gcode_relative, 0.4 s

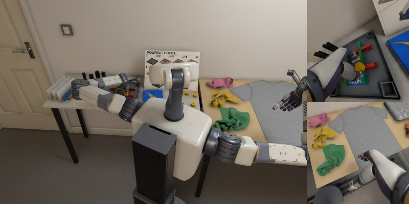R 540 -392 1075, -24 49 -84, 85 -31 -42, 96, tips 15 -12 123, 21 106 124, 4 106 125, -13 107 122, -28 104 102. L 486 570 849, 1 0 -100, -76 -65 -1, 24, tips 15 -26 124, 23 -66 126, 7 -64 125, -10 -43 56, -22 -42 51. Base. Camera -534 -234 1846, 67 37 -65, 48 -88 -1

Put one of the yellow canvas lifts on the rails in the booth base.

T2 G91 G1 X0.7 Y-0.2 Z4.6 A0.0 B0.0 C0.0 S31.4
T2 M100 (thumb) -1.5 15.5 2.4
T2 M100 (index) 0.6 -11.7 2.3
T2 M100 (middle) 0.1 -8.3 1.3
